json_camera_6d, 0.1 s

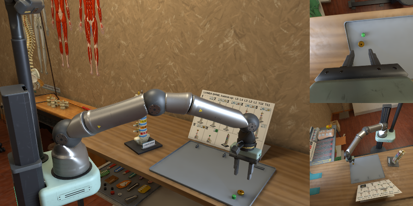R 354 286 1143, 1 94 33, -79 -20 58, 44. Base. Camera 754, -1 -94 -33
{"arm": {"position": [0.354, 0.286, 1.143], "rotation": [-0.617, 0.267, -0.740, -0.787, -0.202, 0.583], "gripper": 0.044}, "base": [0.000, 0.000, 0.000]}

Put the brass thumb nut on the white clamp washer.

{"arm": {"position": [0.354, 0.292, 1.145], "rotation": [-0.617, 0.267, -0.740, -0.787, -0.202, 0.583], "gripper": 0.044}, "base": [0.000, 0.000, 0.000]}
